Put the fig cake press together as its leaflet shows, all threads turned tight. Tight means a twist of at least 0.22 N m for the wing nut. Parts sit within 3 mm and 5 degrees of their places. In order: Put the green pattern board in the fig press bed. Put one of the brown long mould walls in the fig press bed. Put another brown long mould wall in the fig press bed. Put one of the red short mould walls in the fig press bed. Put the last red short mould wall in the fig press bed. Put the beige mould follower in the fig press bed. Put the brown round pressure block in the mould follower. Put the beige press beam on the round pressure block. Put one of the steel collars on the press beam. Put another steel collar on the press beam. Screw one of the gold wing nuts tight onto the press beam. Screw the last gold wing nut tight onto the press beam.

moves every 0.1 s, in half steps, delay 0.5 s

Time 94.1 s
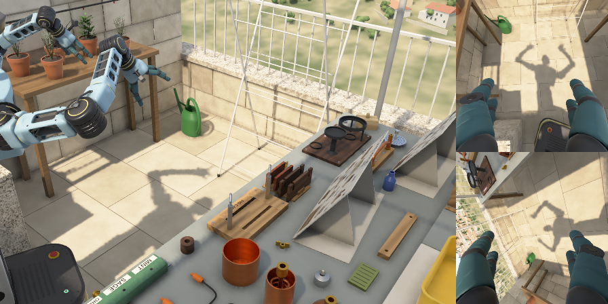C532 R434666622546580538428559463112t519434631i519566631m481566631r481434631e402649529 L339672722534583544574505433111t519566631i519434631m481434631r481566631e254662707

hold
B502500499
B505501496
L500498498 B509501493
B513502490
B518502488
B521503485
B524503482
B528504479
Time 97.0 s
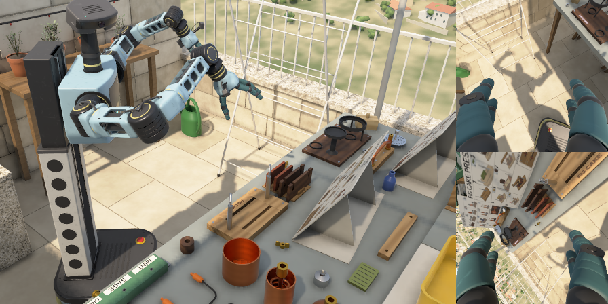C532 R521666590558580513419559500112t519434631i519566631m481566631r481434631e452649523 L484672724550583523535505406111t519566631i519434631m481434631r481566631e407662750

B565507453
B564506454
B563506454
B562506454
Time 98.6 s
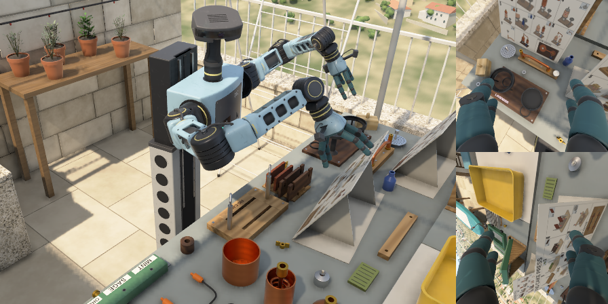C532 R589666512557580481431559542112t519434631i519566631m481566631r481434631e495649490 L626672645555583494481505402111t519566631i519434631m481434631r481566631e572662708

B530504478
B527504480
B523503483
B520502486
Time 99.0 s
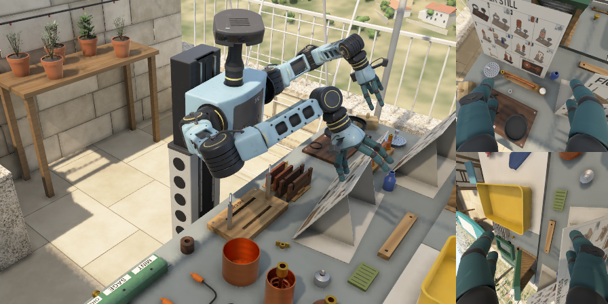C532 R597666495554580475435559548112t519434631i519566631m481566631r481434631e500649482 L646672624554583489472505404111t519566631i519434631m481434631r481566631e597662693

B516502489
B512502491
B508501493
hold
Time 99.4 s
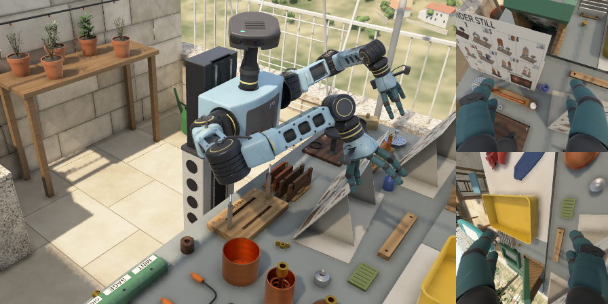C532 R601666482553580472439559553112t519434631i519566631m481566631r481434631e503649477 L659672607553583485465505406111t519566631i519434631m481434631r481566631e613662681

hold
hold
hold
hold
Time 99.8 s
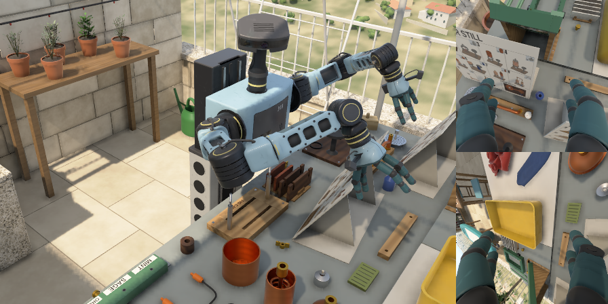C532 R602666476552580470440559554112t519434631i519566631m481566631r481434631e504649474 L664672600553583483463505407111t519566631i519434631m481434631r481566631e620662675

hold
hold
hold
R500532504503500504500t500506500i500494500m500494500r500506500 Lt500494500i500506500m500506500r500494500
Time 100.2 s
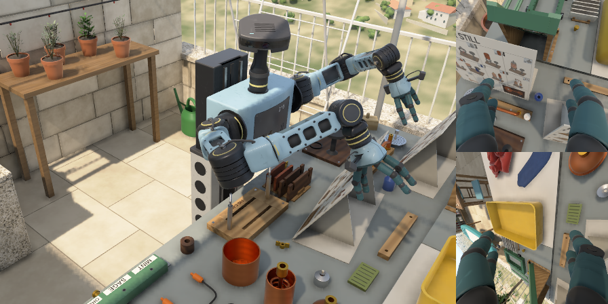C532 R602665476552580470440559554112t519434631i519566631m481566631r481434631e504649474 L664672600553583483463505407111t519566631i519434631m481434631r481566631e620662675

R503570506507500511500t500512500i500488500m500488500r500512500 Lt500488500i500512500m500512500r500488500
R509614507511500522500t500512500 Lt500488500i500512500m500512500r500488500
R511640509516500530500t500511500i500489500m500489500r500511500 Lt500489500i500511500m500511500r500489500
R513654512520500537500t500511500i500489500m500489500r500511500 Lt500497501i500506501m500506501r500494501
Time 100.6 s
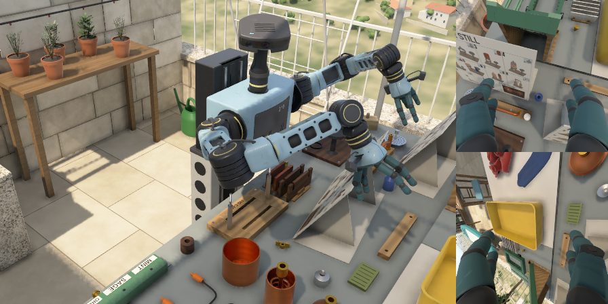C532 R602666476552580470440559555112t519434631i519566631m481566631r481434631e504649474 L664672600553583483463505407111t519566631i519434631m481434631r481566631e620662675

R512660514523498539500t500510500i500489500m500489500r500511500 Lt500485501i500523501m500523501r500477501
R512660514523498539500i500489501m500489501r500511501 Lt500497500i500505500m500505500r500495500
R511662511523500539500i500498500m500498500r500502500 Lt500485499i500522499m500522499r500478499
R511660511521500539500t500507500i500490500m500490500r500510500 Lt500505499i500492499m500492499r500508499
